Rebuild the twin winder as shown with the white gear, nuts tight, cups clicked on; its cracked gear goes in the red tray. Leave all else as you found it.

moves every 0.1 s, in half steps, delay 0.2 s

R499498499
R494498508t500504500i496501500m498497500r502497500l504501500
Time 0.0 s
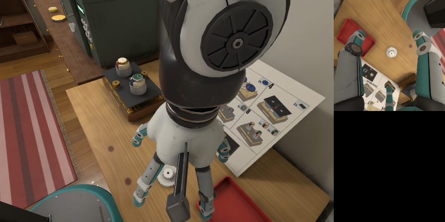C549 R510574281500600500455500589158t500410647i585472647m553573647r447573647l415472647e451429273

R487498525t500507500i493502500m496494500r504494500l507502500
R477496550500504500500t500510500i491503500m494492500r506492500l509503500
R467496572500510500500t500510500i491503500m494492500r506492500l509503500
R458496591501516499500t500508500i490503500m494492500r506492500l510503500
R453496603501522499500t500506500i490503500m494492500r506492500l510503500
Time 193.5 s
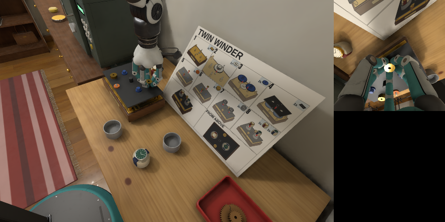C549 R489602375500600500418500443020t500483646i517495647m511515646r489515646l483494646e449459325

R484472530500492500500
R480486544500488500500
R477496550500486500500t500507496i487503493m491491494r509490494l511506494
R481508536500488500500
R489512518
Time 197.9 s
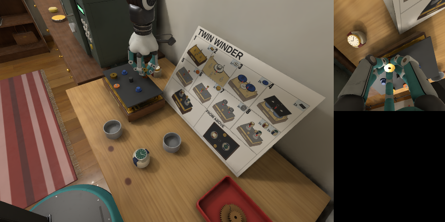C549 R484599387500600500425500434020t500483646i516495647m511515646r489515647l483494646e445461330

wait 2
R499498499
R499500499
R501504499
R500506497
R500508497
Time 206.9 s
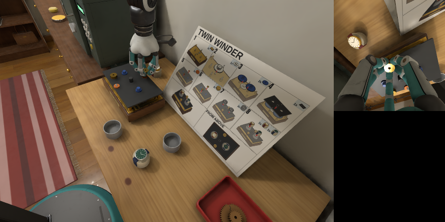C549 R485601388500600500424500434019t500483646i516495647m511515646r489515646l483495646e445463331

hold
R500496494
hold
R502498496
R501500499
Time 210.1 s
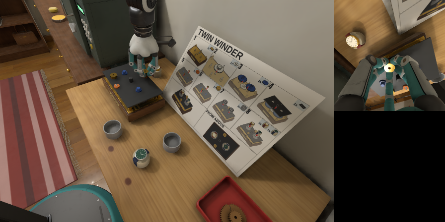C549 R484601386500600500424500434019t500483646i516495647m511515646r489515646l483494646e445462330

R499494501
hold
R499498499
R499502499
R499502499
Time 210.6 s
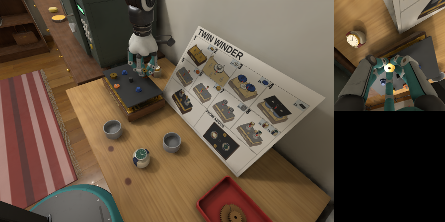C549 R484601387500600500424500434019t500483646i516495647m511515646r489515646l483494646e445462330

R497502497
R499504496
R500502497i482505489r511484489l516509490
R499500496
R497498497
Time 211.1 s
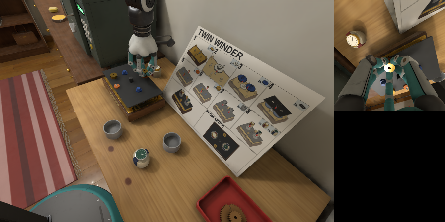C549 R484601387500600500425500434019t500484646i516495647m511515646r489515646l483494646e445462331

R499498499
hold
R497496500
R499496501
R500498500
R500502497i482504490m487489491r512485489
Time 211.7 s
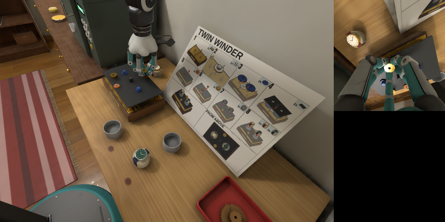C549 R484600388500600500424500434019t500484646i516495647m511515646r489515646l483494646e445462331

R500502497
hold
R499502496
R499500499
R500498500
hold
R501496499
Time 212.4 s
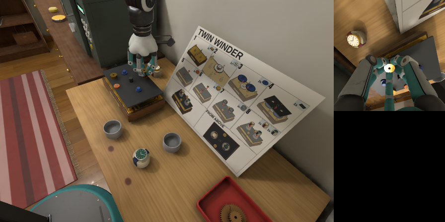C549 R484601388500600500424500434019t500484646i516495647m510515646r489515646l483495646e445462331

R500496500
R501496501
R503494500
hold
R500498497
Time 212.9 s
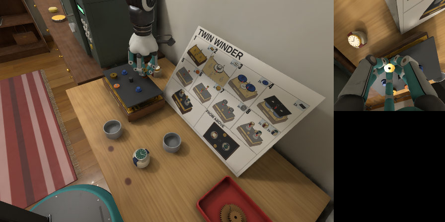C549 R484600388500600500424500434019t500484646i516495647m510515646r489515646l483495646e445463331

hold
R499502499
R499502499
R499502496
R499504496
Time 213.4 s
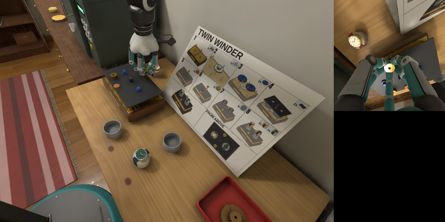C549 R484601389500600500424500434019t500484646i516495647m510515646r489515646l483495646e445463331

R496502496
R499498496
R502500496
hold
hold
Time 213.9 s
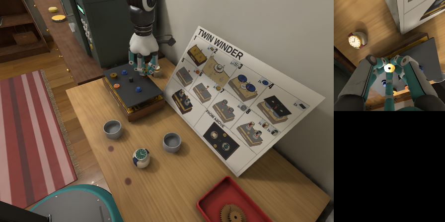C549 R485601389500600500425500434019t500484646i516495647m510515646r489515646l483495646e445463331

R499502496
R499504496
R499502496
R503500495
R499500496
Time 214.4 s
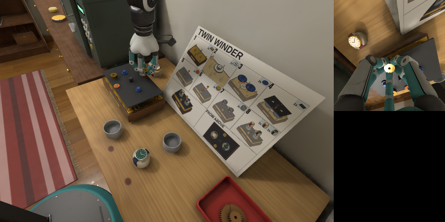C549 R485601389500600500425500434019t500484646i516495647m510515646r489515646l483495646e445463331

Rt500511494m488488491l516510490
hold
R496502496
hold
R499502496
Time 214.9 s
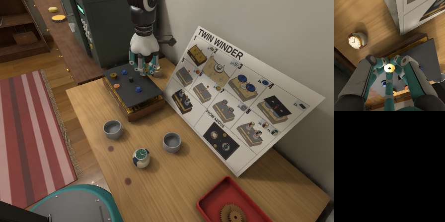C549 R485601388500600500424500434019t500484646i516495647m511515646r489515646l483495646e445463331

R500500494
R502498493
R500498492
R502496493
hold
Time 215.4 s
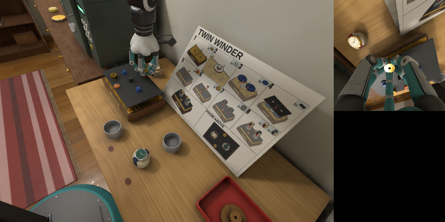C549 R485601388500600500425500434019t500484646i516495647m511515646r489515646l483495646e445463331

R501500499
hold
R499502499
hold
R500500497
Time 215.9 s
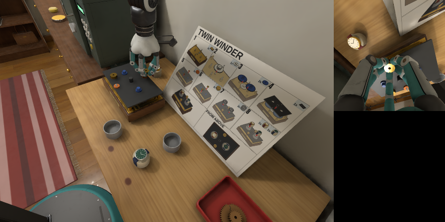C549 R485601388500600500425500434020t500484646i516495647m511515646r489515646l483495646e445463331

R500498497
R499498496
R499498496
hold
hold
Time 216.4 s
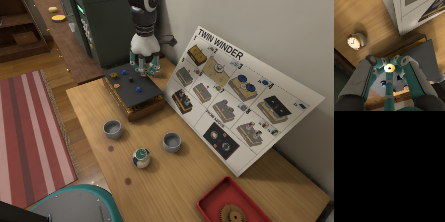C549 R486601388500600500425500434020t500484646i516495647m511515646r489515646l483495646e445463330

R500492497
R500488497
hold
hold
Rm487488491l517508490
hold
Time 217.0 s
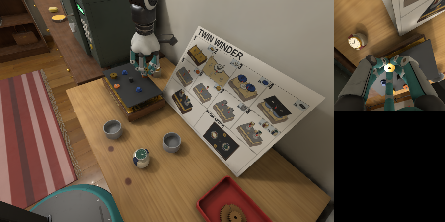C549 R486599388500600500424500434020t500484646i516495647m511515646r489515646l483495646e445462330

R497496497
hold
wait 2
R492498494t500510495i484504491m488489492r511486491l515508491
R486500491t500509495i485504491m488490492r510487491l514507491
R488498492t500508496i486504492m489491493r510487492l513507492
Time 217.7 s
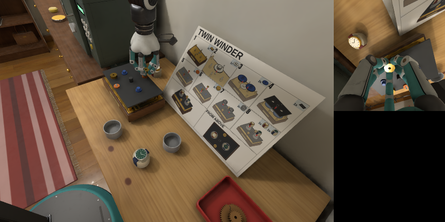C549 R485599387500600500424500434020t500484646i516495647m511515646r489515646l483495646e445461330

Rr509488492l512507493
Rt500507496i487503493m490491493
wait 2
R500498497i488502494m490492494r509489493l511506494
R501500499
R501504499
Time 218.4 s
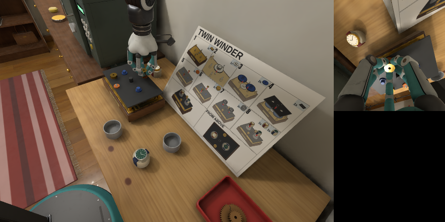C549 R484600387500600500425500434020t500484646i516495647m511516646r489516647l483495646e444461330

R501508499
R500508497
R499506496
R499494499
hold
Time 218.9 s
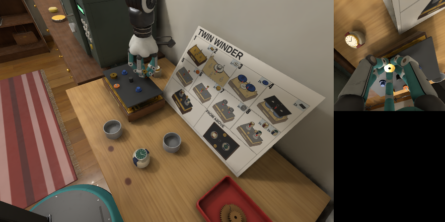C549 R484602387500600500425500434020t500484646i516495647m511516647r489516647l483495647e445463331

Rt500506497l512507493
hold
hold
hold
R492490497
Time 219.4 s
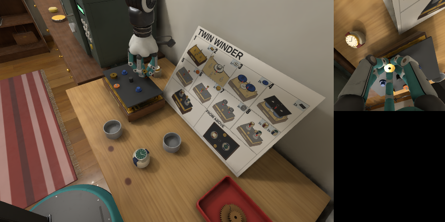C549 R484601387500600500424500434020t500484646i516495647m511516647r489516647l483495647e445462330

R485482495
R479478495
R473480494
R472482496
R476484494
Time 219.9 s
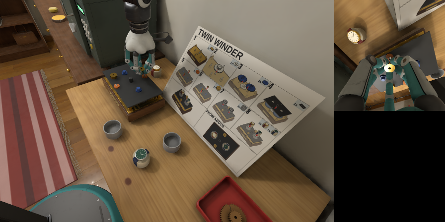C549 R480597386500600500425500434020t500484646i516495647m511516647r489516647l483495647e442458330

R486490496
R495496497i488503494m490491493l511506493
hold
hold
hold
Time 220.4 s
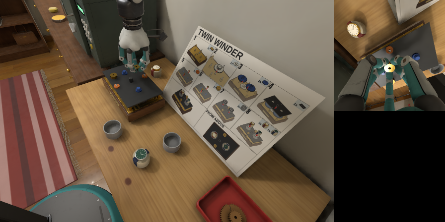C549 R477595386500600500424500434020t500484646i516495647m511516647r489516647l483495646e440455329

R514502498
R530508500
R534516499
R526518499
R513510499500500500500
R503502497
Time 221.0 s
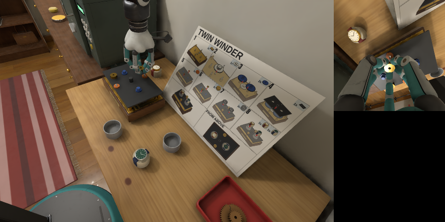C549 R483598386500600500424500434020t500484646i516495647m511516647r489516647l483495646e444460330

hold
hold
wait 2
R501500499
R501504499
R501508499
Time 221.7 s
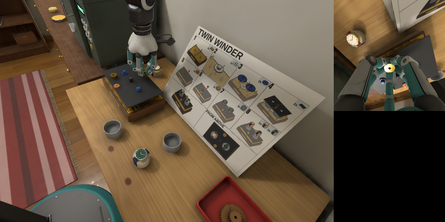C549 R484599387500600500424500434020t500484646i516495647m511516647r489516647l483495646e445461330

R499510499
R497506497
R499496499
hold
Rt499505498m491490493r509488492l511507494
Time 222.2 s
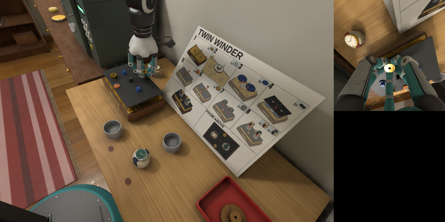C549 R484602387500600500424500434020t500484646i516495647m511516646r489516647l483495646e445463331

R499492499
hold
hold
Rt499508496i485504492m488489492r511485490l514507492
R500500497t499510495i483505490m486487490r512483488l516508490
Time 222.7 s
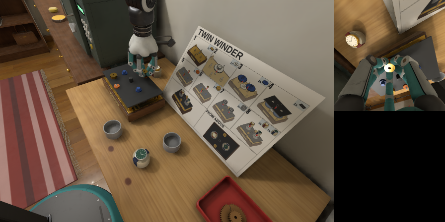C549 R484601387500600500424500434020t500483646i516495647m511515646r489515646l483495647e445462330

R500502497t499510494i482505489m486487489r513482487
R497502497t499510494l516509490
R499502499r512483488
R499502499
R499502499
